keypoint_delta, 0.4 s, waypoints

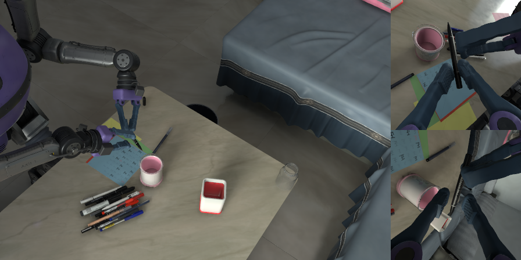R -128 1018 736, 70 54 47, 44 -84 31, 23. L -131 1020 786, 7 66 -75, -68 -52 -52, 8. Camera 1194, 6 79 61, 100 -8 0

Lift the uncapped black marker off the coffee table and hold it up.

R509507508501501498501501498 L500500500506504504495496496
